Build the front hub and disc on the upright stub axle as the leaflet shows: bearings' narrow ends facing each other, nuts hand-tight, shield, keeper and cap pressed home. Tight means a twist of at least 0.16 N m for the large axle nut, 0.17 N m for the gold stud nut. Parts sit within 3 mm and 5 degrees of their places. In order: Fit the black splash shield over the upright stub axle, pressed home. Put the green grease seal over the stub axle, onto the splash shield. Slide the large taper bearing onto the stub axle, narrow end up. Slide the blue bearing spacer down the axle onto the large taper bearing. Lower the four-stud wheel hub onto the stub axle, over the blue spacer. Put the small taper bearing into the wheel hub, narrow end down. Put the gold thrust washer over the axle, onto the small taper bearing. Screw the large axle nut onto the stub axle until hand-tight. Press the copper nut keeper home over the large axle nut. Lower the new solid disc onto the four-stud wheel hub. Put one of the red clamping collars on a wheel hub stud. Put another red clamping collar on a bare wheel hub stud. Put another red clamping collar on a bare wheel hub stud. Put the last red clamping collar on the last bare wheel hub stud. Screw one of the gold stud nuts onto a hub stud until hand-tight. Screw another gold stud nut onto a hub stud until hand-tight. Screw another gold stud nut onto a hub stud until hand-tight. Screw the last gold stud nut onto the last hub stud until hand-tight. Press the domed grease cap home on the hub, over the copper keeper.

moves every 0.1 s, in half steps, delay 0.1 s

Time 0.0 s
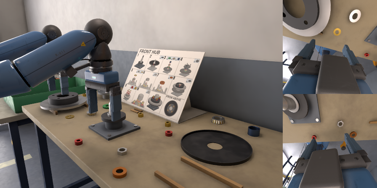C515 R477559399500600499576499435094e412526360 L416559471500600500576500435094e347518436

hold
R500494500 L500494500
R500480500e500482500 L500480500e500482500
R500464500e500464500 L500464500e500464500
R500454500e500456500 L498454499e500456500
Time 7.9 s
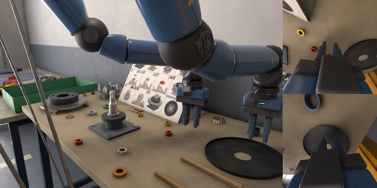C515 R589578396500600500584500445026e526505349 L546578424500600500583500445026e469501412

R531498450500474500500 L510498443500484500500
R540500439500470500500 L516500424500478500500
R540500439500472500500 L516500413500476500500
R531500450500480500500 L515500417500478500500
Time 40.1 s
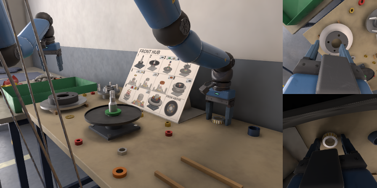C515 R578586450500600500566500425057e525497398 L394543516501599515600500495068e390514433

R500500500500500500460
R500500500500500500490
R500498500500500500490
R500494500500500500490
R500490500
R499488499
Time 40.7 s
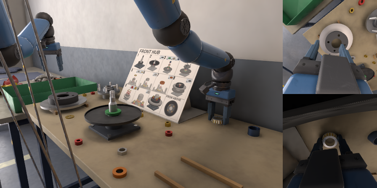C515 R578586450500600500566500425053e525498398 L394543516501599515600500495068e390514433

R499486499
hold
R500494500
hold
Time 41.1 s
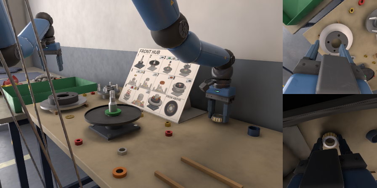C515 R578584450500600500566500425053e524499397 L394543516501599515600500495068e390514433

hold
hold
hold
R497476500
R493456499
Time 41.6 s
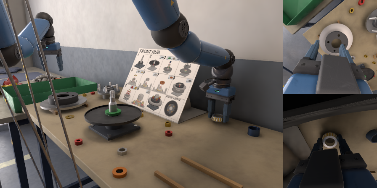C515 R578584450500600500566500425053e524499397 L394543516501599515600500495068e390514433

R473458496
R453468494
R452478492
R462486494
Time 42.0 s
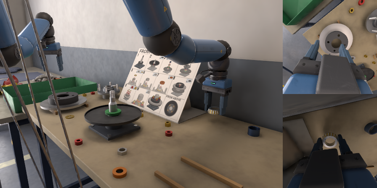C515 R571575449500600500566500425053e515505391 L394543516501599515600500495068e390514433

R479494496
hold
hold
hold
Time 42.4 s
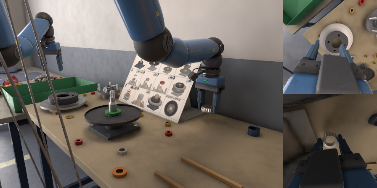C515 R567574448500600500566500425053e513507390 L394543516501599515600500495068e390514433

B500500499
B499498491
B497495476
B495491460
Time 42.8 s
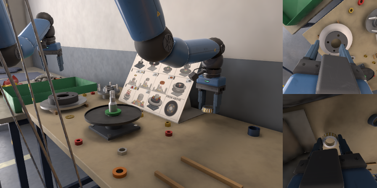C515 R569574445500600499564499424053e515507386 L397543517501599515600500493068e393514433

R503500497501500501500 B494489447
R504500495 B494487438
B493486435
B493487437
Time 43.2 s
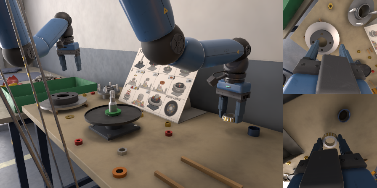C515 R582574420500600500553500415053e519507371 L422543515503599515598500478068e405514434

B494489445
B495491456
B497494471
B499498487
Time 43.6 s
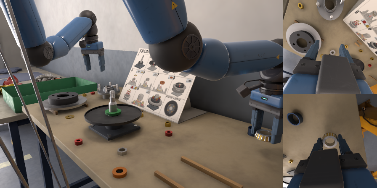C515 R592574388500600500538501407053e522507350 L451542508505599514593501462068e419514431

hold
hold
R477492512
R454486519
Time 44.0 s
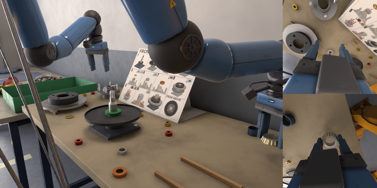C515 R592574384500600500536500407053e521507348 L454543508506599514592500460068e421514431

R429480528500498500500
R415476535
R410474541500498500500
R408474545501496503500
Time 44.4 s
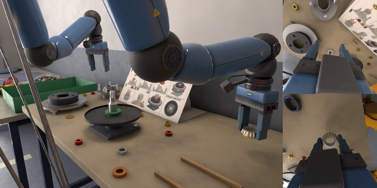C515 R576569391501600500537500407053e508512346 L454542508506599514592500460068e421514431

R409476543
R408476540499498502500
R408474540500498500500
R410474541
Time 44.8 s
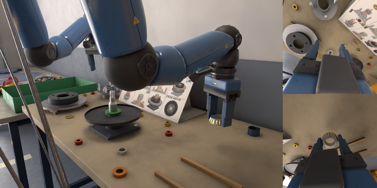C515 R556564401500600500539500408053e498515344 L454543508506599514592500460068e421514431

R407474542501498503500
R406476544499496502500
R409476543
R409474543501498503500
